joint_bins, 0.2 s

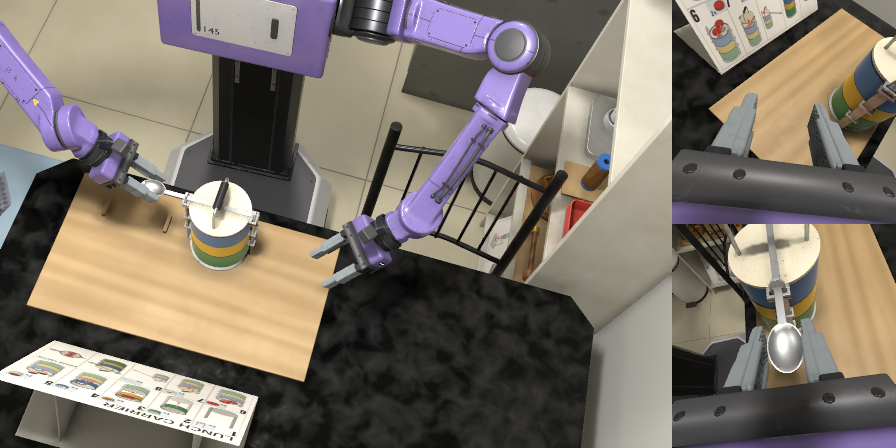R joints 101 70 59 125 115 39 -71, 407 -107 939, 5 76 -65, 100 -6 0, 35. L joints 147 58 2 114 27 -28 74, 507 249 958, 43 -70 -58, -85 -53 0, 53. Torso joints 764. Base. Camera 1149 201 2426, -45 3 -89, -18 98 12

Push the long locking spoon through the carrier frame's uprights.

120 126 136 127 123 128 134 67 128 128 128 128 128 128 128 144 128 128 128 128
